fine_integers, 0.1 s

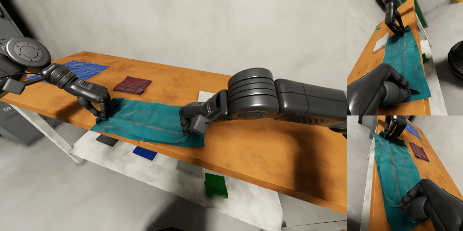R 437 -114 906, 0 1 -100, 88 48 0, 0, tips 13 41 125, 21 51 126, 1 50 126, -13 47 122, -27 49 109. L 549 173 906, 0 0 -100, 7 100 0, 0, tips 15 -41 125, 22 -51 126, 3 -46 125, -12 -47 121, -27 -49 110. Head -10 30. Camera 205 -15 1212, 71 -15 -69, -16 -99 4
43684,-11426,90564,-15958,-27036,-75,0,1253,4075,12548,2128,5060,12572,133,5024,12638,-1257,4695,12184,-2713,4893,10918,54922,17272,90566,1130,31390,13,0,1536,-4108,12459,2150,-5114,12589,313,-4632,12541,-1238,-4680,12140,-2724,-4926,10962,-1707,5192

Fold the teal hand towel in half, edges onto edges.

43687,-11470,90467,-15560,-27307,-89,0,1911,7790,10756,1893,3054,11675,473,3867,12041,-1255,4716,12182,-2750,4966,10917,54928,17282,90446,1145,31396,30,0,1930,-7425,10709,1875,-2982,11549,510,-3736,12020,-1238,-4674,12140,-2729,-4921,10962,-1732,5194
